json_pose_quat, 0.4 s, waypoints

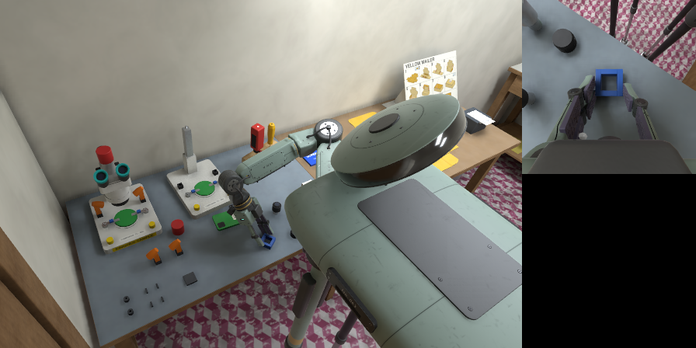R 436 61 29, -43 -30 -85, -57 82 0, 44. Base. Camera -162 492 1036, 60 -40 -69, -50 -86 6
{"arm": {"position": [0.436, 0.061, 0.029], "rotation": [0.263, 0.286, -0.918, 0.084], "gripper": 0.044}, "base": [0.000, 0.000, 0.000]}

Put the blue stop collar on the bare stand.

{"arm": {"position": [0.438, 0.061, 0.044], "rotation": [0.263, 0.291, -0.916, 0.085], "gripper": 0.035}}
